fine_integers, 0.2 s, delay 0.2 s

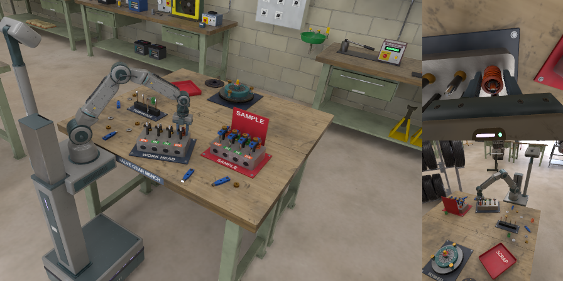R 486 -356 1057, 0 0 -100, 40 -92 0, 42. Base. Camera -781 -1297 2050, 72 42 -55, 54 -84 6
48594,-35637,105743,30744,6449,-71,4186,0,0,0

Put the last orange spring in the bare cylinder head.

48596,-35554,110971,30828,6467,-97,4186,-1,0,0
